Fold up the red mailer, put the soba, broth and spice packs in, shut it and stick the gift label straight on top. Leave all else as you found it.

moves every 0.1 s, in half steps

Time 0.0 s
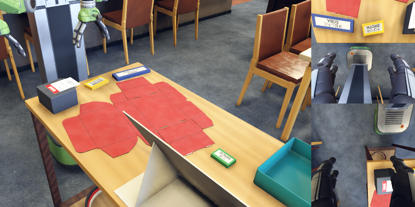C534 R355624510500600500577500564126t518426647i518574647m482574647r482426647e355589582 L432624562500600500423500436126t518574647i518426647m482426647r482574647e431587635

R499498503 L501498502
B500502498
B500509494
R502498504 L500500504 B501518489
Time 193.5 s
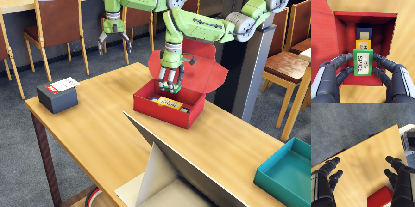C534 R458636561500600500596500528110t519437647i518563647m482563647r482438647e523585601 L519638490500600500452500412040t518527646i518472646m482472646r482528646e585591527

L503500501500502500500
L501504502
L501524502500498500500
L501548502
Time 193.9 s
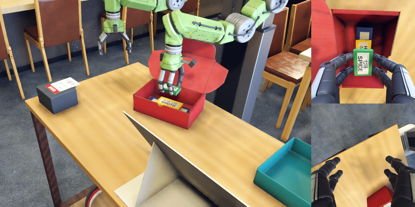C534 R458635561500600500596500528110t519437647i518563647m482563647r482438647e523585601 L519642490500600500452500412040t518527646i518472646m482472646r482528646e585592527

L502560504
L501556502
L503544501
L503532501
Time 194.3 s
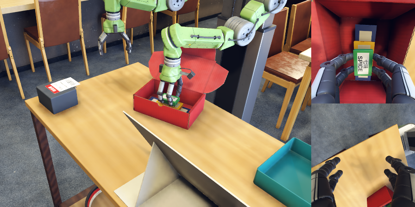C534 R458635561500600500596500528110t519437647i518563647m482563647r482438647e523585601 L519654490500600500452500412040t518527646i518472646m482472646r482528646e586596528

L501516502
hold
L503500501
hold
hold
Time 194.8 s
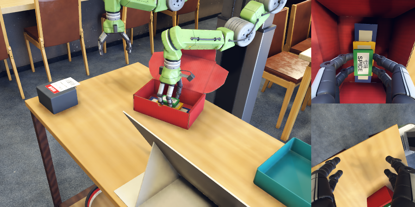C534 R458636561500600500596500528110t519437647i518563647m482563647r482438647e523585601 L519655490500600500452500412040t518527646i518472646m482472646r482528646e587596528

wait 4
Lt500492498i500512497m500511497r500489497
Lt499500500i500501500m500501500r500499500
Lt500501500i500499500m500499500r500501500
L504500498t500501500i500499500m500499500r500501500
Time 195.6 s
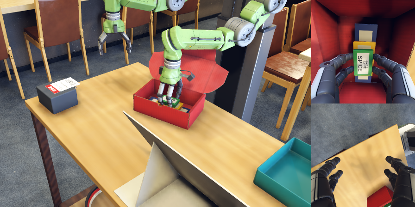C534 R458635561500600500596500528110t519437647i518563647m482563647r482438647e523585601 L519655491500600500452500412042t518529646i518471646m482471646r482529646e587596528

Lt500502500i500499500m500499500r500502500
Lt500502500i500498500m500498500r500502500
Lt500506500i500495500m500495500r500505500
Lt500505500
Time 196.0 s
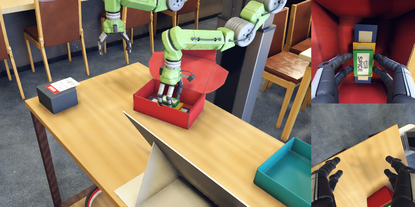C534 R458636561500600500596500528110t519437647i518563647m482563647r482438647e523585601 L519655490500600500452500412051t518534646i518467646m482467646r482533646e587596528

L501498502
hold
L501480502m500499501r500501501
L503446501
